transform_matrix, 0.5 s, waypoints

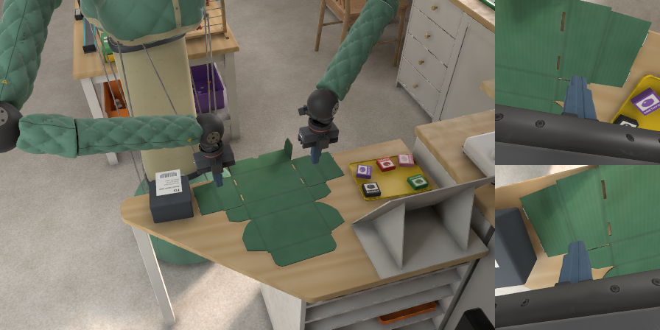R 557 -4 81, 0 5 -100, 15 99 5, 0. L 604 302 81, -1 -5 -100, 15 99 -5, 0. Camera 1491 -292 1068, -67 28 -69, 42 91 -5
right matrix: -0.988 0.152 0.005 0.557 0.152 0.987 0.052 -0.004 0.003 0.052 -0.999 0.081; gripper: 0.000
left matrix: -0.989 0.151 -0.009 0.604 0.151 0.987 -0.054 0.302 0.001 -0.055 -0.998 0.081; gripper: 0.000

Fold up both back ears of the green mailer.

right matrix: -0.988 0.152 -0.005 0.610 0.152 0.987 -0.047 -0.038 -0.002 -0.047 -0.999 0.032
left matrix: -0.989 0.150 0.008 0.664 0.150 0.988 0.046 0.320 -0.001 0.047 -0.999 0.032; gripper: 0.001
